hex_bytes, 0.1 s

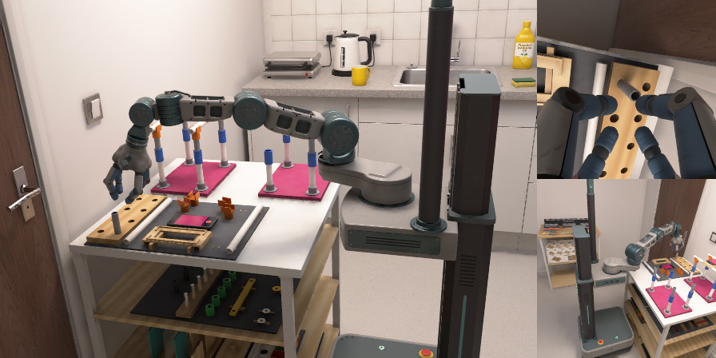R -457 629 1483, -36 93 2, -62 -25 74, 36, tips 0 -28 157, 28 0 157, 0 28 157, -28 0 157. Base. Camera 1578, -2 38 93, 100 6 0

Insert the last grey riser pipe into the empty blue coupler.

8238088527F180B801C5B800800800800800800800800800800800800800800800
